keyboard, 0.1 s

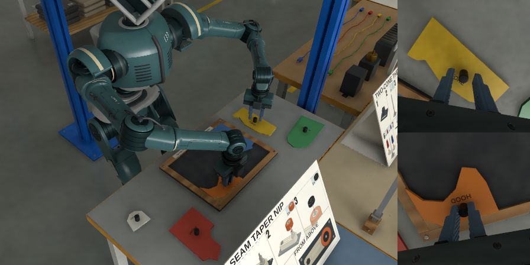R 115 1038 828, -4 100 7, 72 -2 69, 15. L 249 1043 1164, -1 100 0, 97 0 -26, 31. Base. Camera 1072, 1 70 72, 100 -2 0

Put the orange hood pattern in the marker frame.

R> f1 w1 k1 x15 L> f2 x7
